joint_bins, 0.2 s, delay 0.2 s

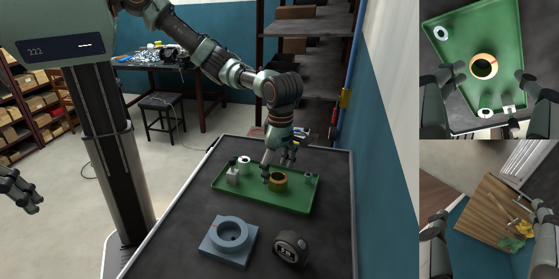R joints 61 -20 53 -10 -115 -77, 642 -54 260, 0 0 -100, 0 100 0, 126, tips 0 -75 146, 12 74 147, -12 74 147. L joints 17 43 77 41 -97 111, 480 524 73, 0 0 -100, 50 -87 0, 77, tips 0 50 146, 12 -45 147, -12 -45 147. Torso joints 920. Base. Camera 1017 240 538, -84 16 -51, 23 97 -8

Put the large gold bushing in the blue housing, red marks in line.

128 128 128 128 128 128 255 128 128 128 128 128 128 128 128 128 128 128 128 128 128 128 142 128 132 128 128 119 129 128 119 129 128 128 128 128
